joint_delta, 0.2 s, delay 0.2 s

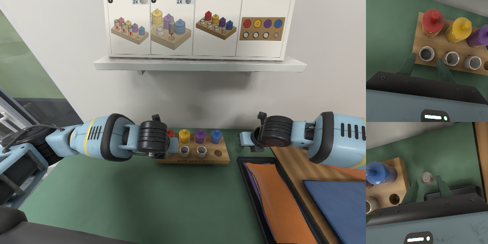R joints 122 46 -110 110 61 -61 68, 567 -210 68, 46 5 -88, 11 -99 0, 46. L joints 98 35 -80 125 -131 98 -91, 477 123 89, 46 4 -89, 10 -100 0, 54. Torso joints 413. Base. Head 8 42. Camera 193 12 506, 74 10 -67, 14 -99 0

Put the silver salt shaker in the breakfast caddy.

R482486490473487521501500 L523534519560546481429500 T502 B500500500
